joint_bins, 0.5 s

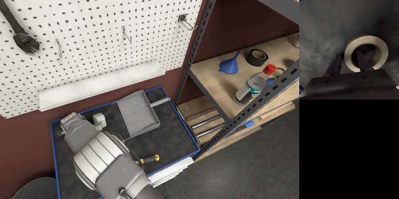R joints -69 91 -3 45 5 45 121, 264 580 976, -1 0 -100, 82 57 0, 49. Torso joints 471. Camera 116 238 1766, 54 16 -83, 35 -93 5

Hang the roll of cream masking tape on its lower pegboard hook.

128 127 128 129 128 128 128 1 128
